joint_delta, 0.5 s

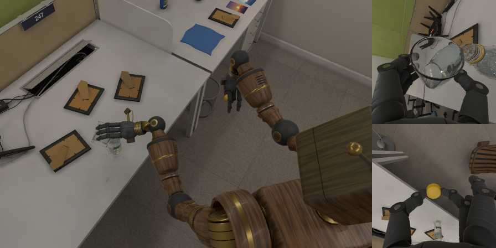R joints 64 -18 44 -8 -109 -168, 713 -42 1036, 0 0 -100, -100 -3 0, 24, tips 0 -22 144, 23 77 146, 0 19 146, -23 77 146. L joints 28 10 75 120 81 -87, 645 538 986, 18 93 -31, 27 -35 -89, 67, tips 0 45 145, 23 -39 146, 0 -39 146, -23 -38 147. Torso joints 798. Camera -78 470 2086, 53 -22 -82, -25 -96 9

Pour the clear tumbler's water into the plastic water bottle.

R501500498501501500485t500528487i500500500m500460477r500500500 L506494489478503479485t500468493i500518497m500519497r500517497
